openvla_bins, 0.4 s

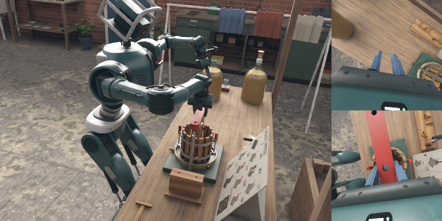R 165 11 1364, 8 62 78, 95 18 -24, 40. L 255 -213 1705, 35 79 50, 4 52 -85, 28. Base. Camera 913, 5 -88 -46

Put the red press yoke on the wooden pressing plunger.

128 135 132 128 128 128 70 128 128 128 128 128 128 64 128 128 128
